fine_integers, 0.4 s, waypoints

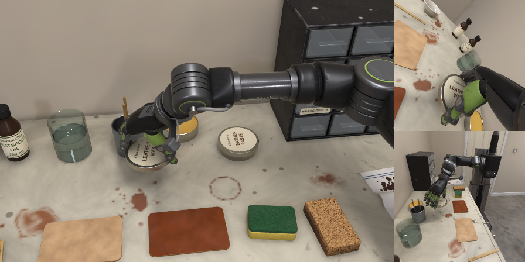R 506 -497 91, -9 -12 -99, 86 -50 -2, 83, tips 18 -7 112, 26 101 109, 7 100 111, -12 117 100, -33 111 80. Camera 475 115 654, -9 -76 -65, -99 12 0
50647,-49665,9117,26649,15323,-2143,8350,1770,-670,11194,2642,10138,10929,742,10004,11130,-1158,11720,9991,-3254,11052,8038

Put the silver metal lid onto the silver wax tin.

42980,-54387,11216,30090,9081,-1761,7688,1771,-330,11287,2630,9995,10999,745,9767,11174,-1153,11683,10003,-3293,11032,8075
